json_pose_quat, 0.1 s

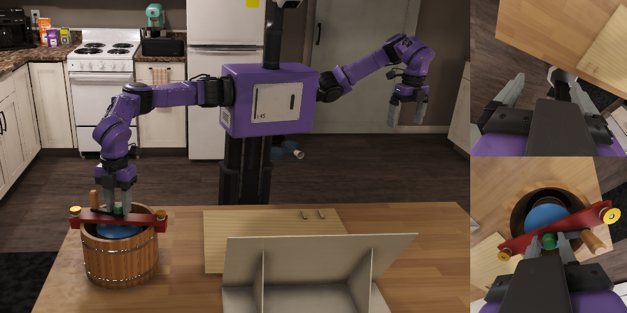R 498 -587 1070, 0 0 -100, -58 -82 0, 37. L 478 324 1217, 0 0 -100, 0 -100 0, 94. Base. Camera 1561 -667 1695, -85 32 -41, 34 94 3
{"right": {"position": [0.498, -0.587, 1.070], "rotation": [0.001, -0.953, 0.302, -0.002], "gripper": 0.037}, "left": {"position": [0.478, 0.324, 1.217], "rotation": [0.000, 1.000, -0.001, 0.002], "gripper": 0.094}, "base": [0.000, 0.000, 0.000]}

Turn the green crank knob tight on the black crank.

{"right": {"position": [0.497, -0.587, 1.070], "rotation": [0.001, -0.953, 0.303, -0.003], "gripper": 0.042}, "left": {"position": [0.478, 0.324, 1.216], "rotation": [0.001, 1.000, -0.001, 0.002]}, "base": [0.000, 0.000, -0.001]}
